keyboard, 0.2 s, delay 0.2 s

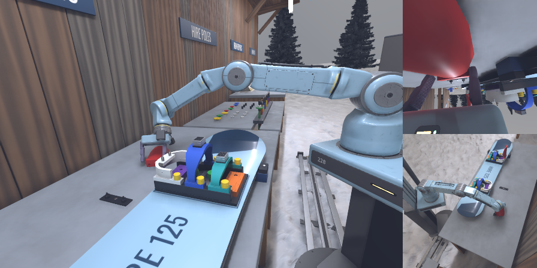R -166 297 691, 1 82 -57, 100 0 2, 70. Base. Camera 325, -2 30 95, 100 7 0

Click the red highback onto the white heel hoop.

> x19
